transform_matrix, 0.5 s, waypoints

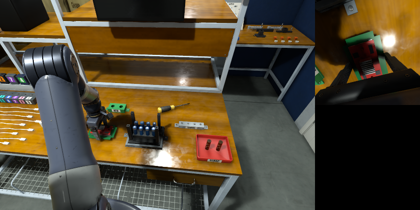R 500 184 25, -1 0 -100, -100 -1 1, 91. Base. Camera -9 -187 710, 72 11 -68, 13 -99 -3
matrix: 0.006 -1.000 -0.012 0.500 -1.000 -0.006 0.004 0.184 -0.004 0.012 -1.000 0.025; gripper: 0.091
base: 0.000 0.000 0.000

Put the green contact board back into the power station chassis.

matrix: 0.015 -1.000 -0.012 0.500 -1.000 -0.015 0.005 0.111 -0.005 0.012 -1.000 0.159; gripper: 0.082
